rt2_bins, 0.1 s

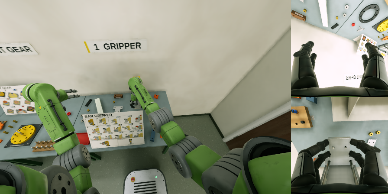R 617 17 961, 2 0 -100, 0 100 0, 49, tips 18 -32 146, 18 33 146, -18 33 146, -18 -33 146. L 564 480 1160, 55 32 -77, -51 86 0, 126, tips 18 74 147, 18 -74 147, -18 -74 147, -18 74 147. Base. Camera 113 -5 1646, 65 -6 -76, -9 -100 0

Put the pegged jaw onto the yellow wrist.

0 128 128 128 128 128 128 186 128 128 128 128 128 128 128 128 128 128 128 128 128 128 128 128 128 128 0 128 128 128 128 128 128 128 128 128 128 128 128 128 128 128
